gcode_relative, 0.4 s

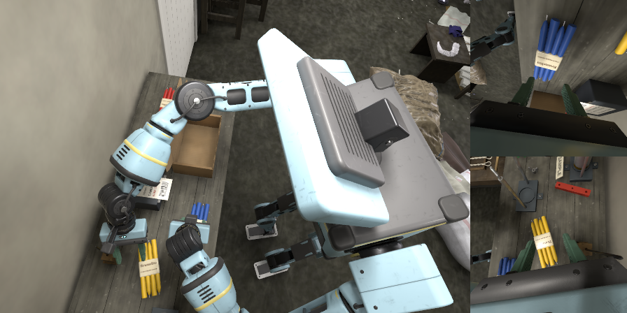R 608 46 137, 5 54 -84, 100 -8 0, 55. L 421 -29 91, -15 -46 -88, 95 -32 0, 55. Base. Camera 433 199 1022, -19 -42 -89, -97 22 10

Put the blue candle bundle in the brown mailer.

T1 G91 G1 X-8.8 Y2.7 Z-26.1 A0.0 B0.0 C1.4 S85.0
T2 G91 G1 X-2.6 Y1.1 Z-14.8 A0.0 B0.0 C-0.9 S85.2
